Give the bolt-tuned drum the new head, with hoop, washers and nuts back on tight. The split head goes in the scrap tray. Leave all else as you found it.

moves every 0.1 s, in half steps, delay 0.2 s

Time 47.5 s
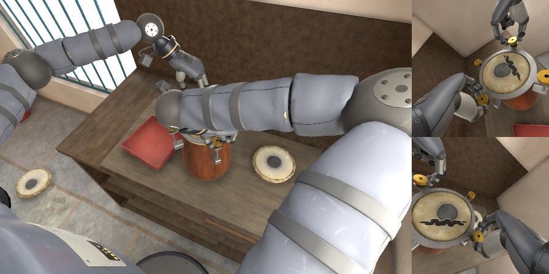C553 R505623340499600500580501560020t515529624i523565625m506564625r490540561l479540555e551545289 L487623389499600501401499513020t514471624i524435625m506437625r490460561l479461555e391578365

R498498500500420502500t502514496m499493497r500501497l500501498e550510437 L502500498500418500500t503484495r500499497l500499498
R498498500500420502500t502515496i499491498m499492497l500501498 L502500498500418500500m500507497l500499498e516480500
R496500499500416500500r500501498e537508441 L502498498500416500500
R496500499500414500500i499491497m500493497l500501499e526494451 L502498498500412500500r499499499l500499499e546492503
R496500497500418502500 L502498500502418500500
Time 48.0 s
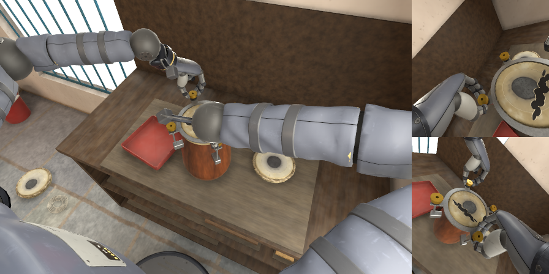C553 R505623341500600499517501599020t515529624i523565625m506563625r490541557l478541552e564547273 L487623388500600499418499443019t514471624i523436625m506437625r490459557l479460552e387571364

R496500497500428502500r499501499l500501499 L502498500502428500500
R498500500500436502500 L502498500500434502500t505484496r500498499l500499499
R496498499500438502500e519546495 L502498500500434502500e561492495
R496498499500434502500e524582502 L504498501502432502500
R498498500500430502500e519600511 L504498501502430502500
